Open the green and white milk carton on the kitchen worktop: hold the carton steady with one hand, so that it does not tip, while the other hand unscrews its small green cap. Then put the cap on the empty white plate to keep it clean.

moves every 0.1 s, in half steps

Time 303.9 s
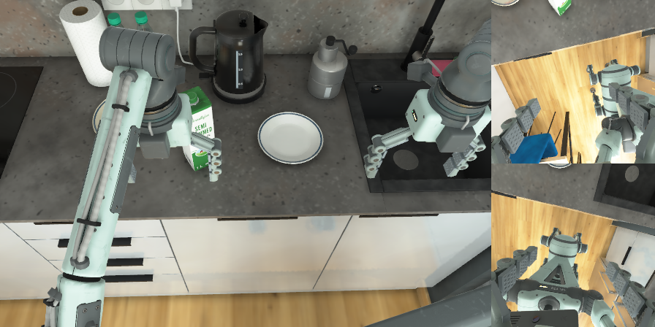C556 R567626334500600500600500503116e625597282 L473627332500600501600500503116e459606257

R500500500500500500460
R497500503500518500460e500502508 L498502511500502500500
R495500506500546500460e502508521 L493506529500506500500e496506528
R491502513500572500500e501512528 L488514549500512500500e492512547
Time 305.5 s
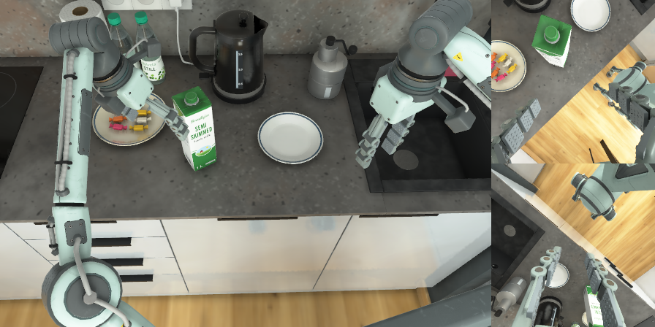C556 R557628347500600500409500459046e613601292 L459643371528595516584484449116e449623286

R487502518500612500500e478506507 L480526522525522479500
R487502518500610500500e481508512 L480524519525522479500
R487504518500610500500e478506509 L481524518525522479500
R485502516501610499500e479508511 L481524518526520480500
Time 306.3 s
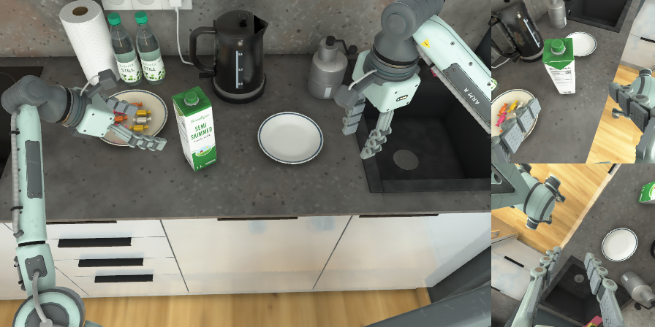C556 R551629354500600500460500592046e603605298 L451653379560572535559489420116e433643281

R485502516500610500500e476512511 L487526523532516483500
R486502515500602500500e476512511 L493526526526512486500
R489502515500590500500 L496526528518508489500
R492502512500570500500 L505520524511504494500
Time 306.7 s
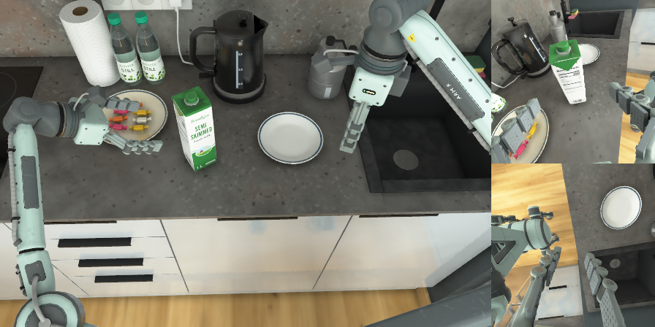C556 R548630358500600500542500591046e598607300 L449660385572557541550499414116e429651282

R495502509500550500500 L513516518
R497500503500530500500 L515508511
R500500500500512500500
hold
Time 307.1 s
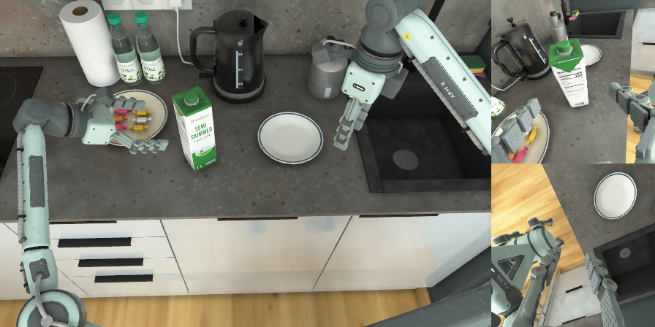C556 R548630359500600499558500581046e596608300 L452661387572556541550500413116e429651283

hold
L503500503500500500484
L519504512
L538508521
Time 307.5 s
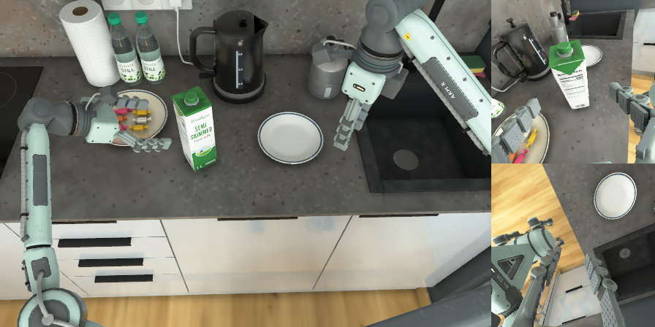C556 R548630359500600500558500581046e596608300 L454662389572556542550500414116e430651284

L552512529
L558512534
L552512532
L544508526
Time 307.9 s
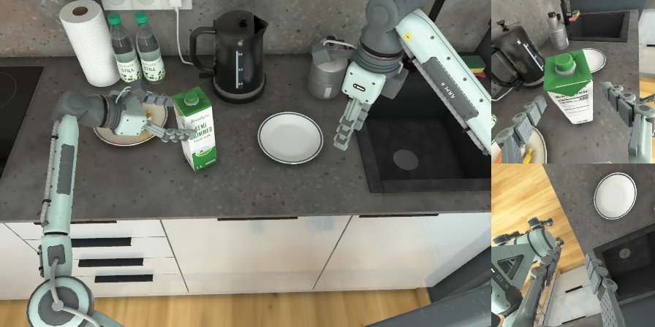C556 R548630359500600500558500581046e596608300 L466664395572556541550500413100e432650287

L532506518
L522504512
L509502505
hold
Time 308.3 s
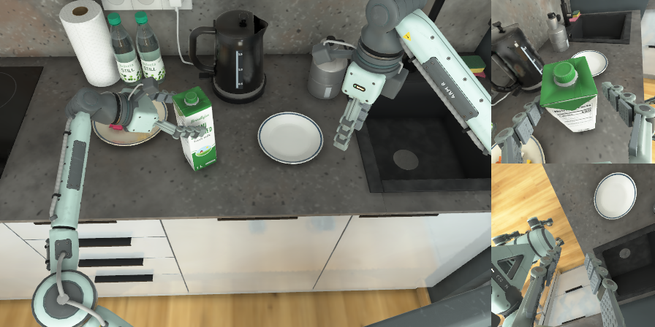C556 R548630359500600500558500581046e596608300 L470665398572556541550500413100e433650290

hold
L500500500
L500500500500500500464
hold
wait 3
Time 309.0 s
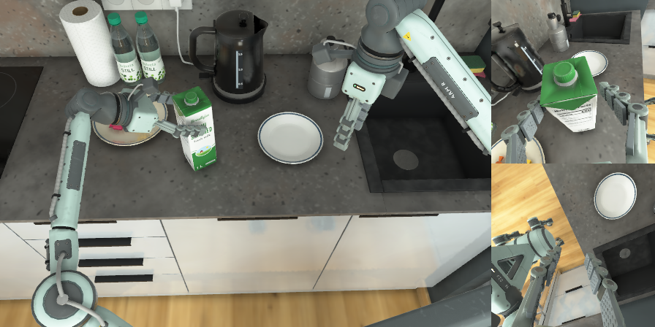C556 R548630359500600500558500581046e596608300 L470665398572556541550500413086e433650289

hold
hold
hold
hold
